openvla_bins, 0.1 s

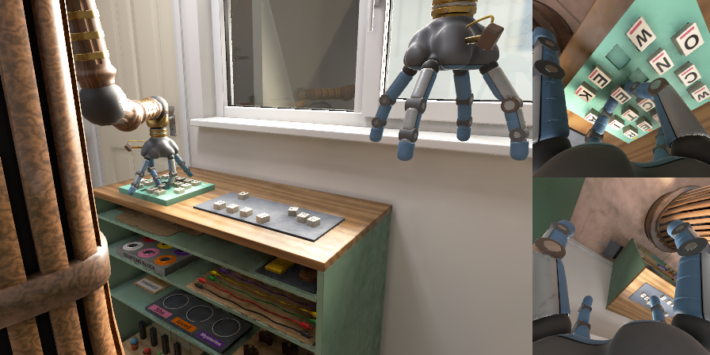R 275 -60 582, 1 96 26, -69 -18 70, 195, tips 0 -110 179, 109 0 179, 0 109 179, -109 0 179. L -385 24 1360, 1 96 27, -81 -15 57, 26, tips 0 22 179, 134 0 168, 0 -23 179, -135 0 167. Base. Camera 419, -1 -96 -26

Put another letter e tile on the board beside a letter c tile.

128 128 128 128 128 128 255 128 128 128 128 128 128 128 128 128 128 128 128 128 122 126 128 128 128 38 128 128 128 128 128 128 128 128 128 128 128 128 128 128 128
